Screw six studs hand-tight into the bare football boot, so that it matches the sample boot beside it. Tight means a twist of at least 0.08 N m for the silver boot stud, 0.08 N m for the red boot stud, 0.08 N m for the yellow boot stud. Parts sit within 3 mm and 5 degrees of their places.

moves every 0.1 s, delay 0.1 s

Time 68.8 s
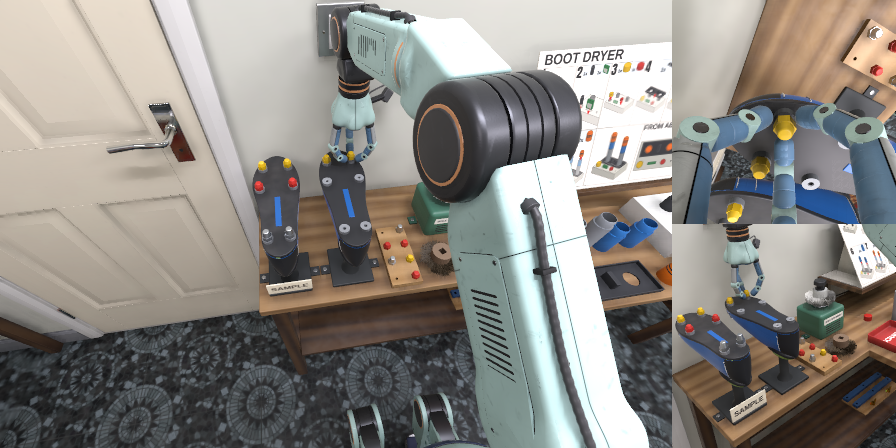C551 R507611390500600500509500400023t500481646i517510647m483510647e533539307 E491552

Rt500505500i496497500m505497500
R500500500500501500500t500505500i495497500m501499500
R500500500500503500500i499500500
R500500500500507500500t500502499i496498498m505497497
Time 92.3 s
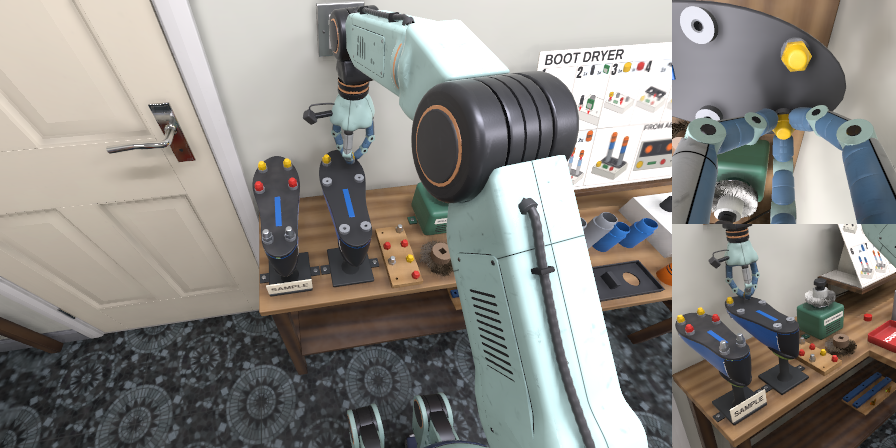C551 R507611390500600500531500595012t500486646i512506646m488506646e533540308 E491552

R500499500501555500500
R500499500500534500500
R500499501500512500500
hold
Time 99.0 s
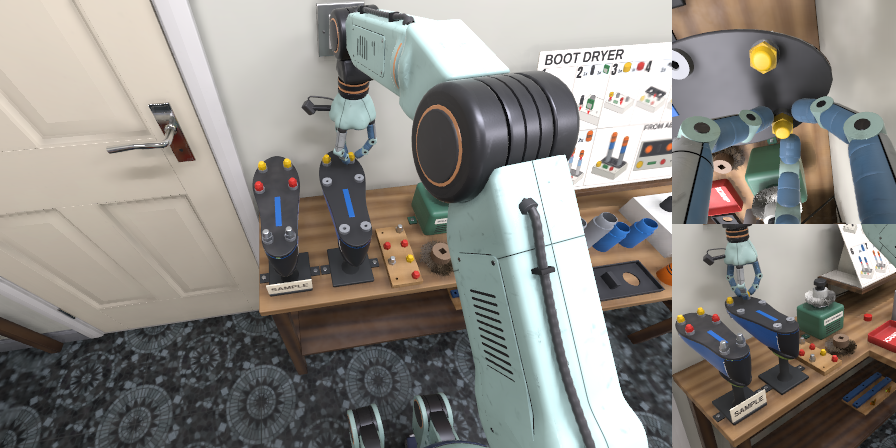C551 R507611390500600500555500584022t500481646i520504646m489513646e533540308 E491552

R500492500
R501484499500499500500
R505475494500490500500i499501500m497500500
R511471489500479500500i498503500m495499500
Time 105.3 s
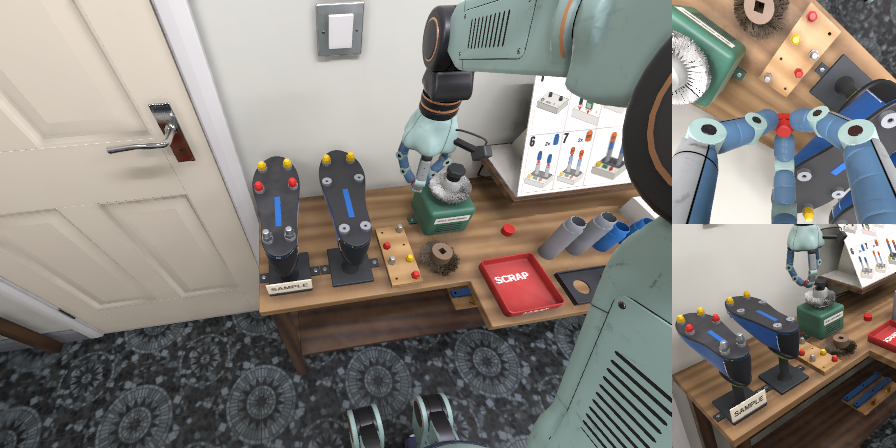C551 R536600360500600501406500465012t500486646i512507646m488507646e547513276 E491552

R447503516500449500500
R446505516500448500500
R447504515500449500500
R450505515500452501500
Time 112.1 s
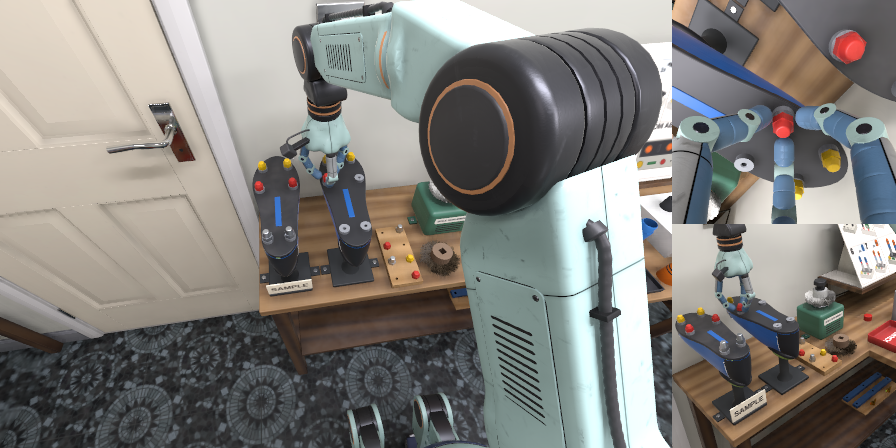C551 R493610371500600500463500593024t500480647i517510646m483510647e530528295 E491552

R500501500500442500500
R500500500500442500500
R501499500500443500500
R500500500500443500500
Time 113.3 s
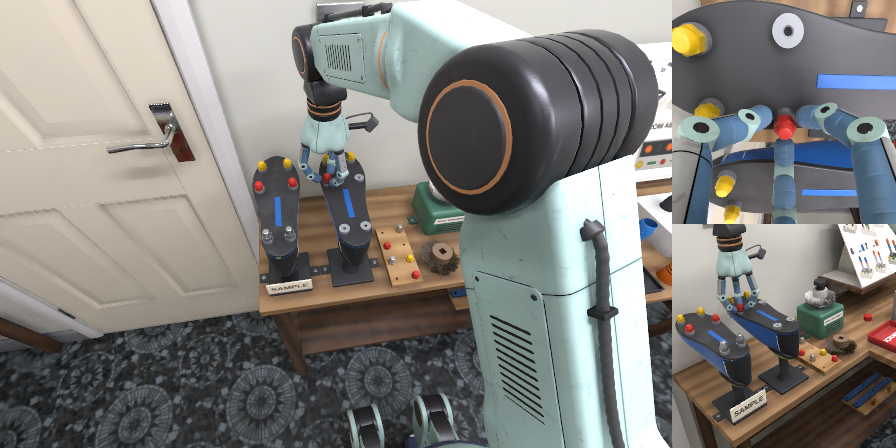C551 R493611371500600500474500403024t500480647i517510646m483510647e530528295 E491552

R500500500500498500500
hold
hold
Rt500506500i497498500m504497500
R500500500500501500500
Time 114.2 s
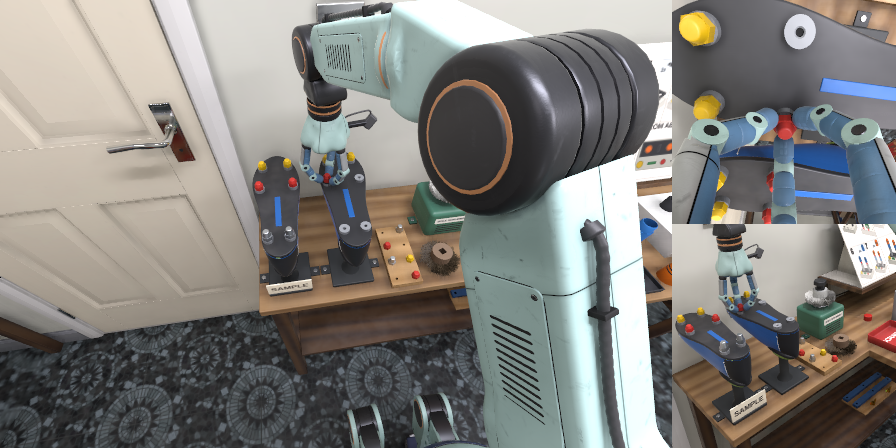C551 R493611371500600500478500403015t500486647i514508647m486508647e530528295 E491552

R500500500500527500500t500505497i496497497m505497497
R500500500500547500500t500509496i491495495m510493495
R500500500501556500500t500511495i489495494m512492493
R500500500501557500500t500512495i487494493m513491493
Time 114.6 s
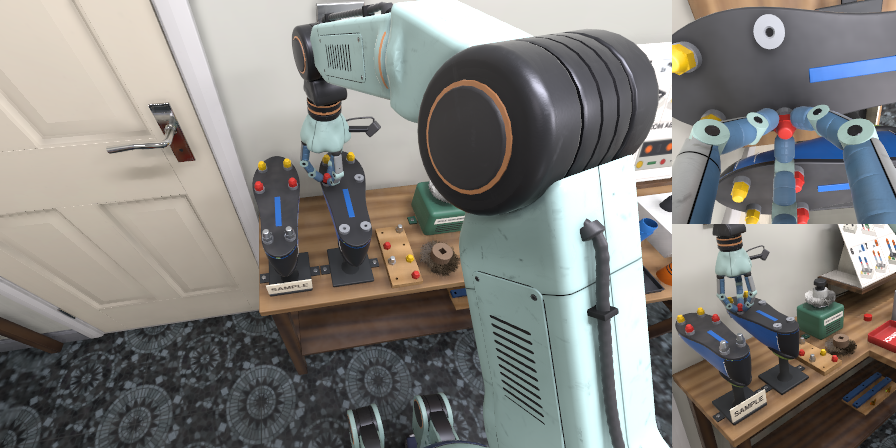C551 R493611371500600500442500418013t500487647i513507647m487508647e530528295 E491552

R500500500500557500500t500512494i486493492m513490492
R500500500500557500500i485493492m514490492
R499500500500558500500t500512494
R499499500501558500500m513490492
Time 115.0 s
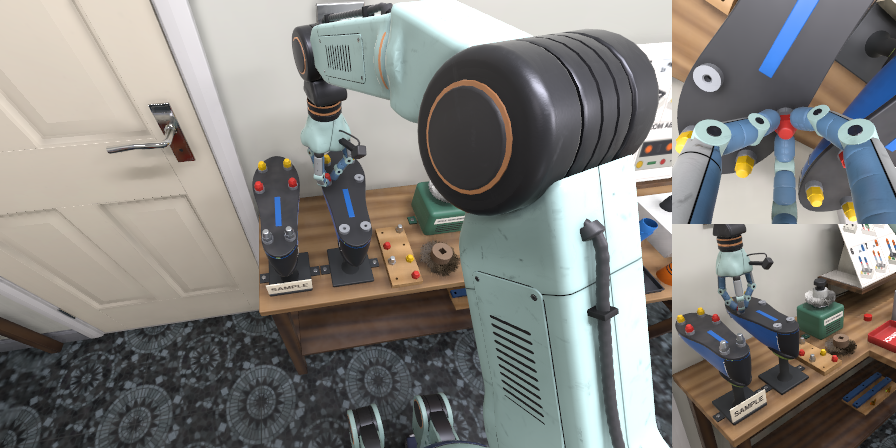C551 R494611371500600500401500490012t500488647i513507647m488508647e530528295 E491552

R499500501501558500500
R499500501501558501500
R500499501501558501500
R500500501500558500500
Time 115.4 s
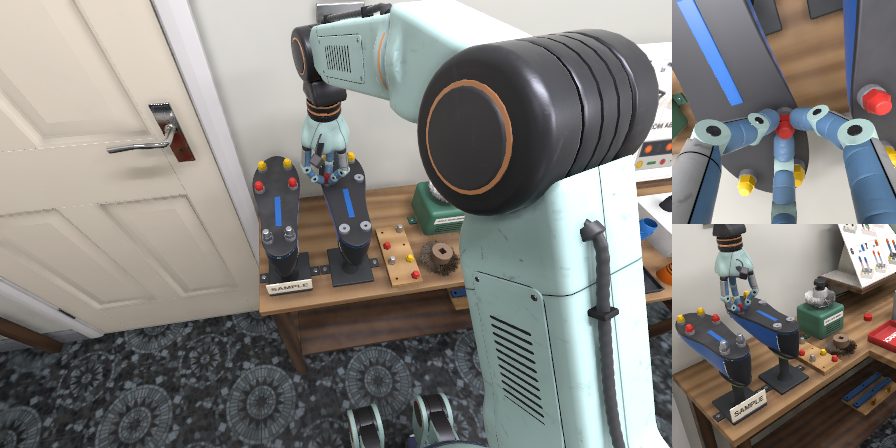C551 R493611371500600500428500569012t500487647i513507647m488507647e530528295 E491552

R500500501500557500500
R500499502501557500500
R500500502501558500500
R500500502501558500500
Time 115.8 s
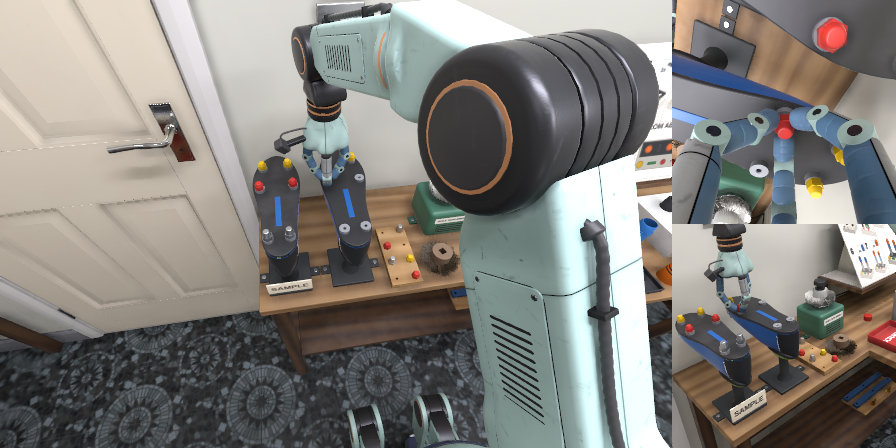C551 R493611371500600500506500600012t500487647i513506647m488507647e530528295 E491552

R501499501501558500500
R501500501501558500500
R501500501501558500500
R501499501501557500500
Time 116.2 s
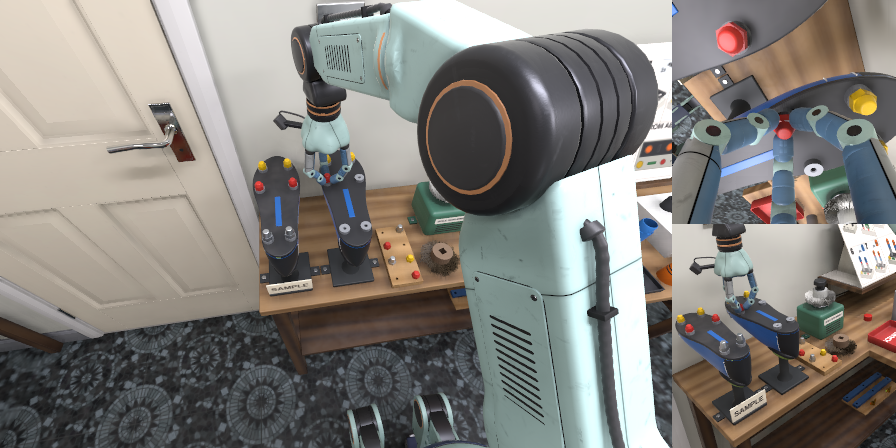C551 R493611371500600500580500560012t500487647i512507646m487507647e530528295 E491552

R501500501501557500500
R501500501501557500500
R501499501501559500500
R501500501500555500500
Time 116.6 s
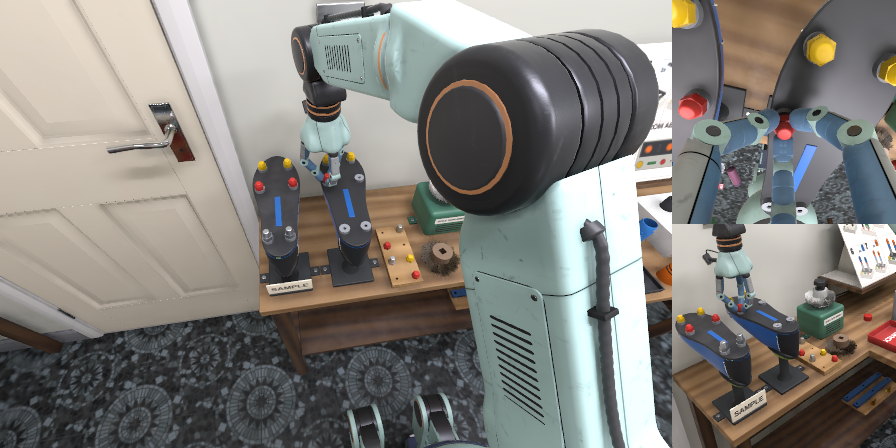C551 R493611371500600500598500479012t500487647i512507646m487507647e530528295 E491552

R501500500500533500500
R501499500500512500500
hold
hold
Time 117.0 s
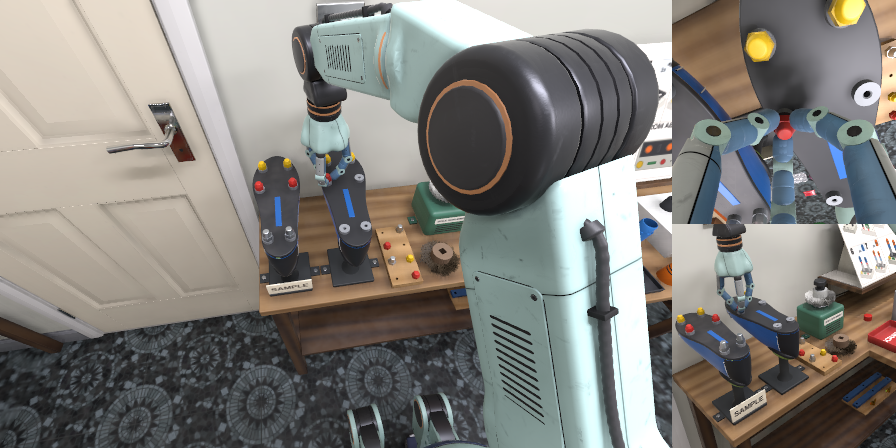C551 R493611371500600500574500432012t500487647i512507646m487507647e530528295 E491552

R501500500500498500500t500510495i490495494m511493494
R501500500500497500500t500503498i497498498m504498498
R501499500500494500500t500499500i501500500m499501500
R501499500500487500500t500497500i503502500m497502500
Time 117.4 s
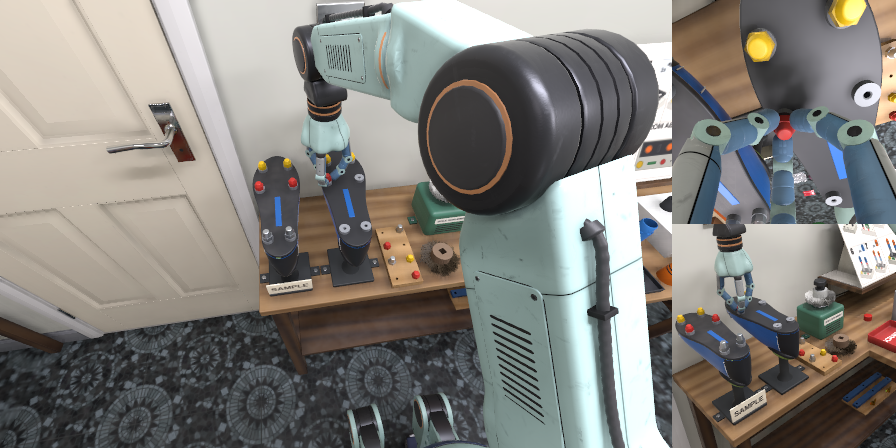C551 R493611371500600500575500434013t500487647i512507646m486507647e530528295 E491552

R500500500500469500500t500495500i504502500m496503500
R500500500500452500500t500494499i505503500m496504499
R500500500500445500500i503501500m498502499
R500500500500444500500t500498500m500501500
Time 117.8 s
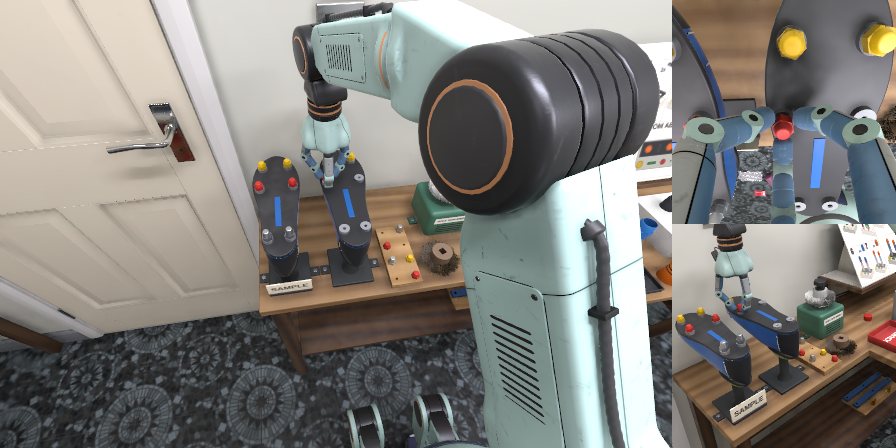C551 R493611371500600500596500472022t500482647i516509646m483509647e530528295 E491552

R500500500500442500500
R500500500500443500500t500501500
R500500500500443499500
R500500500499443499500
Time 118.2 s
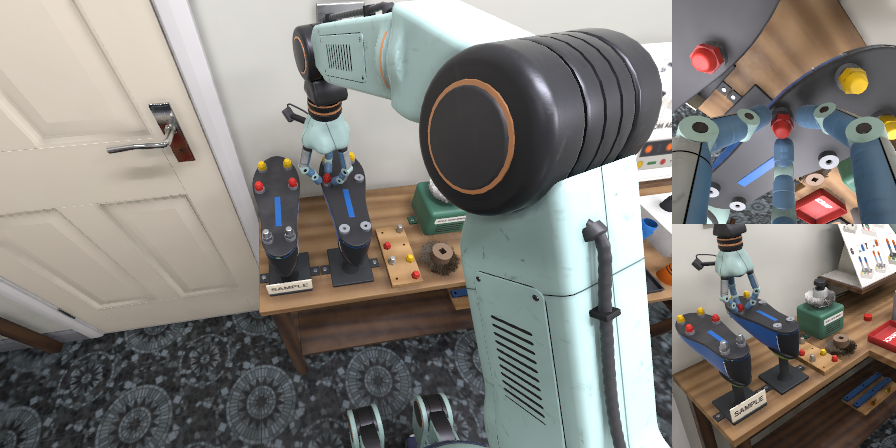C551 R493611371500600500585500553025t500480647i517510646m482510647e530528295 E491552

R500500500499443500500
R500501500499443500500
R500500500500444500500
R499500500500443500500
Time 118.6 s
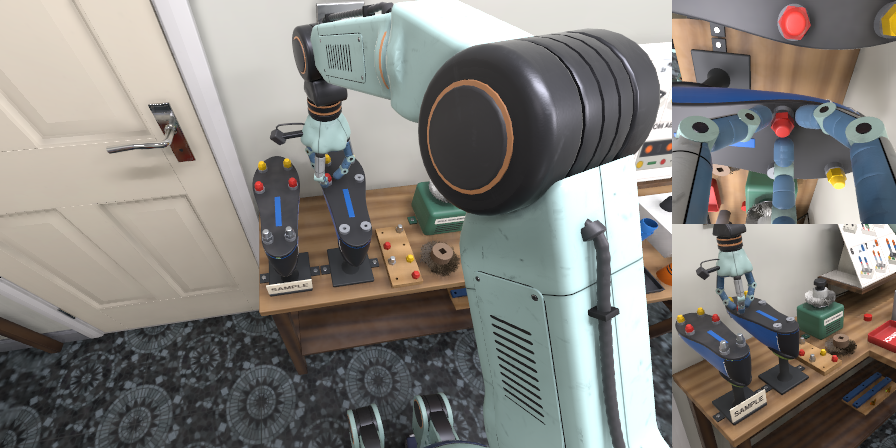C551 R494611371500600500516500599024t500480647i517510646m482510647e530528295 E491552

R500500500499442500500
R500500500499442500500
R500500500500443500500
R500500500500443500500
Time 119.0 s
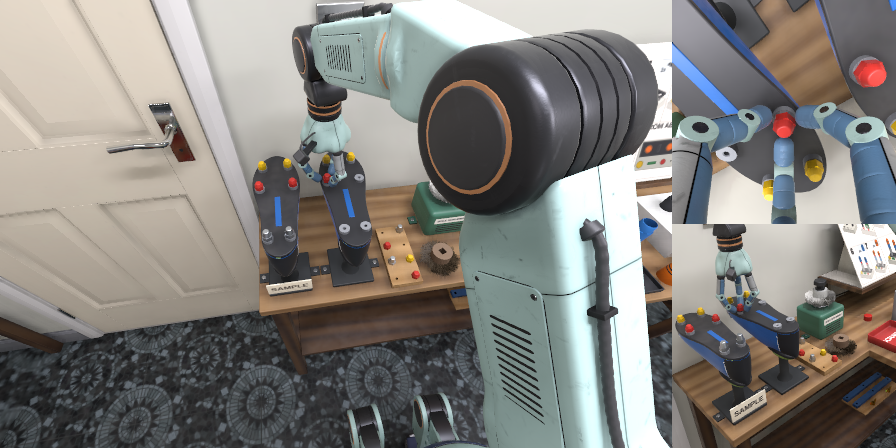C551 R493611371500600500435500576024t500480647i517510646m482510647e530528295 E491552

R500500500500443500500
R500500500500442499500
R500500500500443499500
R500500500499443500500
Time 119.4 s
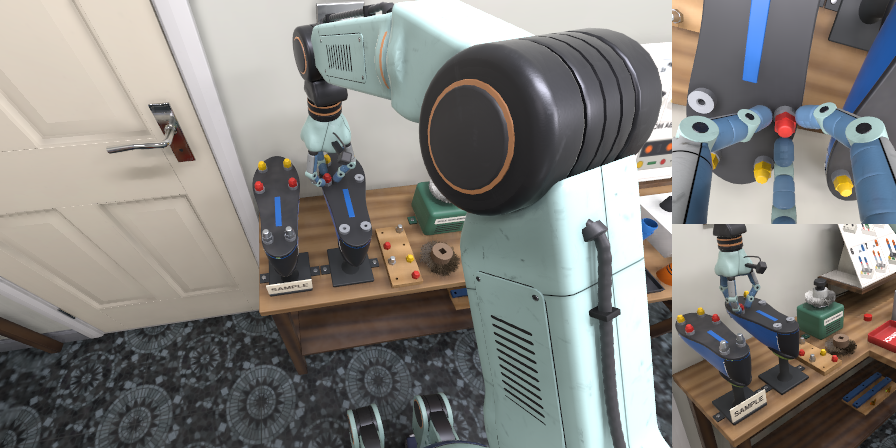C551 R493611371500600500400500501024t500480647i517510646m482510647e530528295 E491552

R500500500499442500500
R500500500500443500500
R500500500500443500500
R500500500500447500500
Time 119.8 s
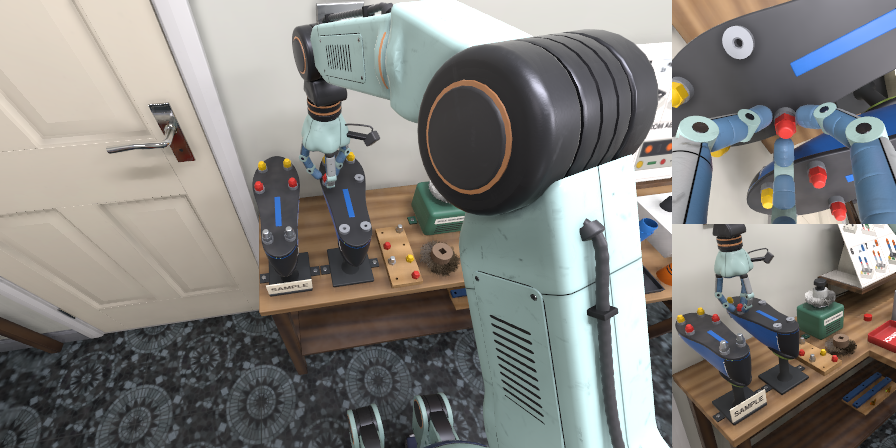C551 R493611371500600500433500425024t500480647i517510646m482510647e530528295 E491552

R500500500500467500500
R500500500500488500500
hold
R500500500
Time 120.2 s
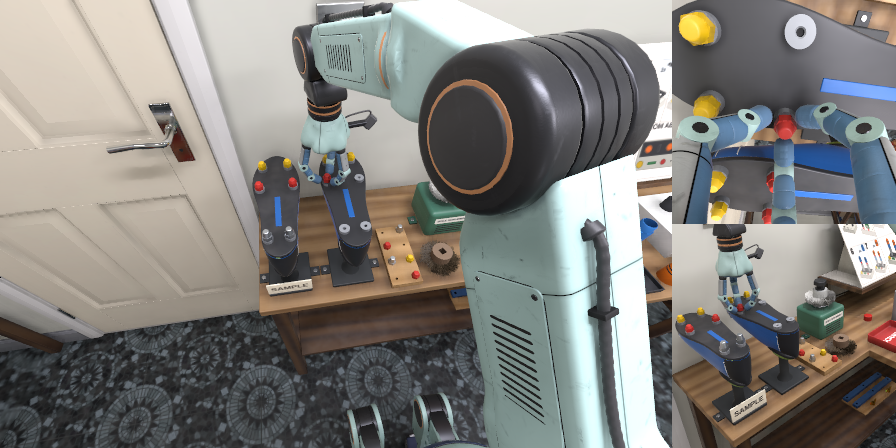C551 R493611371500600500478500402024t500480647i517510646m482510647e530528295 E491552

Rt500505500i496498500m505497500
hold
Rt500505500i496498500
Rt500505500i496498500m505497500
R500500500500501500500t500505500i498499500m501500499
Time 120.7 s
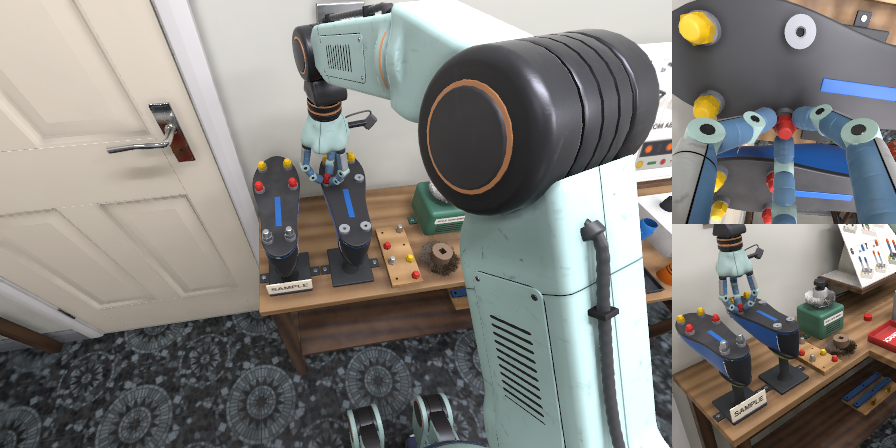C551 R493611371500600500478500402016t500485647i514508647m486508647e530528295 E491552

R500500500500503500500t500501499i498499499m503499498
R500500500500508500500t500504497i493496496m508495495
R500500500500526500500t500508495i488493493m513492493
R500500500500546500500t500507496i490495494m511493494
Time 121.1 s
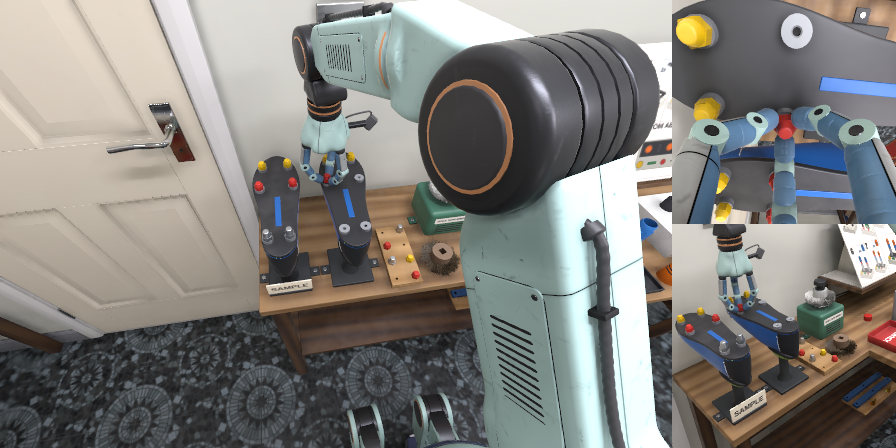C551 R493611371500600500472500404014t500486647i514507647m487508647e530528295 E491552

R500500500500556500500t500507497i489495495
R500500500501558500500t500508496i488495494m511493494
R500499500501557500500t500509496i486494493m512492493
R500499500500557500500t500510495m513491492
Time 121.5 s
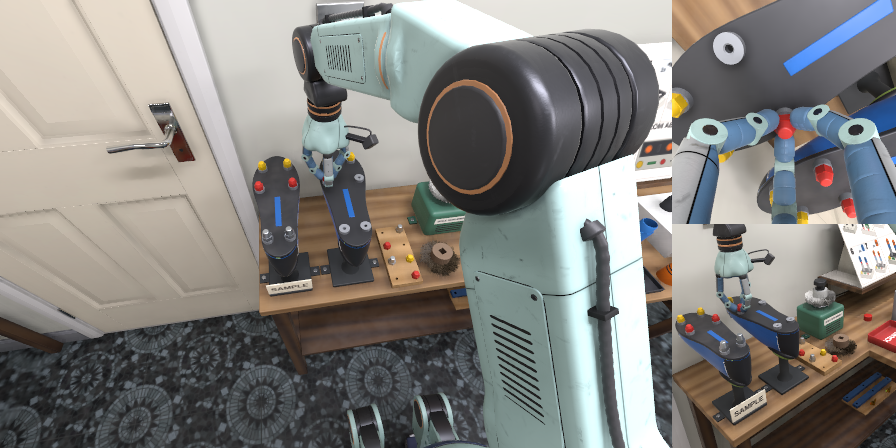C551 R493611371500600500413500450013t500487646i513507646m488508646e530528295 E491552

R500500500500557500500
R500500501500558500500
R500499501500558500500i486494492m513492493
R500499501501558500500
